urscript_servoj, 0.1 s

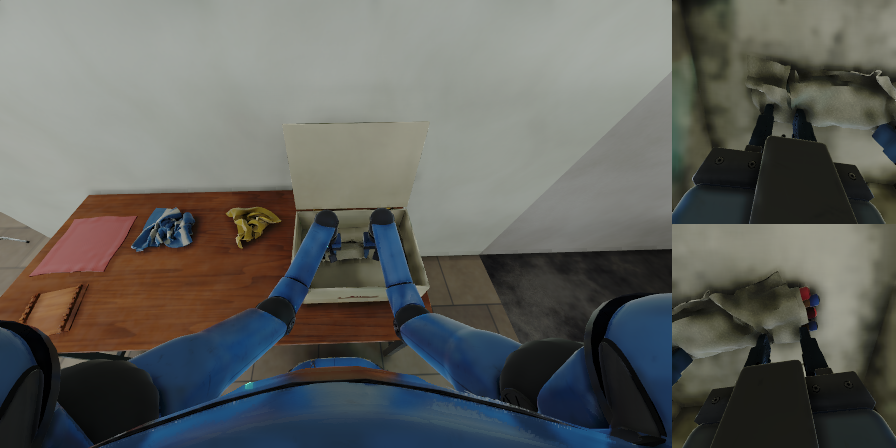R joints -6 18 82 0 -100 6, 541 -169 37, 0 1 -100, -1 -100 -1, 44. L joints -24 25 71 0 -95 24, 541 7 37, 0 -1 -100, 0 -100 1, 30. Torso joints 715. Base. Camera 103 -3 833, 60 -2 -80, -4 -100 0
servoj([-0.0990, 0.3057, 1.4309, 0.0053, -1.7391, 0.1087]) # right
rq_move(137) # right
servoj([-0.4210, 0.4332, 1.2353, 0.0065, -1.6638, 0.4169]) # left
rq_move(174) # left
set_torso([0.715])
set_base([0.000, 0.000, 0.0000])

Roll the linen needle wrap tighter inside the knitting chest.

servoj([-0.1002, 0.3074, 1.4326, 0.0050, -1.7431, 0.1099]) # right
servoj([-0.4199, 0.4343, 1.2318, 0.0058, -1.6638, 0.4155]) # left
